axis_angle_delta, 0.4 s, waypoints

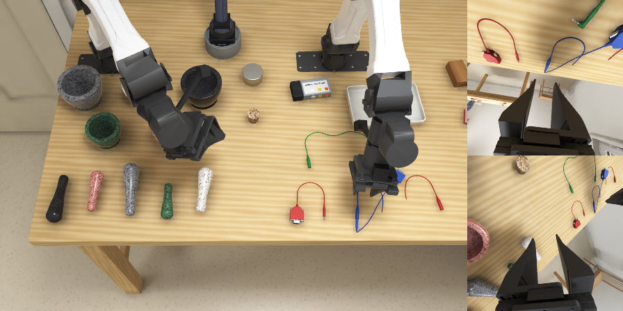R 369 -9 936, 8 51 -86, 31 80 51, 39. L 477 314 875, 53 -9 -84, 11 99 -4, 34. Camera 896 57 1832, -47 -2 -88, 0 100 -2

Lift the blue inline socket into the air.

right position: -1.1 9.4 0.5; rotation: 0.87 0.05 -0.48 12.3; gripper: 3.0
left position: 0.8 -0.4 -0.6
